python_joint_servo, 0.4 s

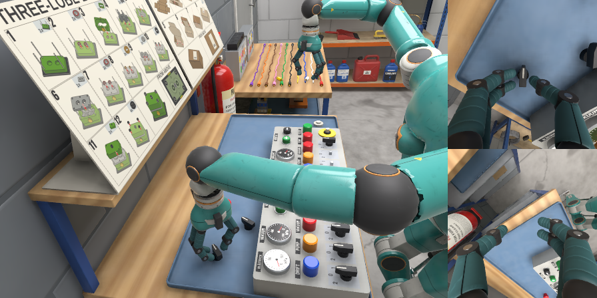R joints 93 112 -52 109 -69 97 58, 408 -438 993, 1 -1 -100, -85 53 -1, 50, tips 0 -34 146, 12 33 147, -12 33 147. L joints 114 69 -90 72 -77 81 -115, 617 322 856, 0 0 -100, -79 -62 0, 21, tips 0 20 145, 12 -18 147, -12 -19 147. Torso joints 381. Base. Camera 460 786 1435, 20 -82 -54, -98 -19 -8
right.servo_j([1.620, 1.962, -0.908, 1.910, -1.207, 1.694, 1.013])
right.gripper.move(0.050)
right.move_thumb(0.000, -0.034, 0.146)
right.move_index(0.012, 0.033, 0.147)
right.move_middle(-0.012, 0.033, 0.147)
left.servo_j([1.986, 1.198, -1.566, 1.261, -1.349, 1.417, -2.000])
left.gripper.move(0.021)
left.move_thumb(0.000, 0.020, 0.145)
left.move_index(0.012, -0.018, 0.147)
left.move_middle(-0.012, -0.019, 0.147)
torso.move(0.381)
base.move(0.000, 0.000, 0.000)

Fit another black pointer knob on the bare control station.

right.gripper.move(0.051)
right.move_index(0.012, 0.034, 0.147)
left.servo_j([1.974, 1.193, -1.566, 1.263, -1.353, 1.403, -1.997])
left.gripper.move(0.004)
left.move_thumb(0.000, 0.013, 0.145)
left.move_index(0.012, -0.009, 0.147)
left.move_middle(-0.012, -0.009, 0.147)
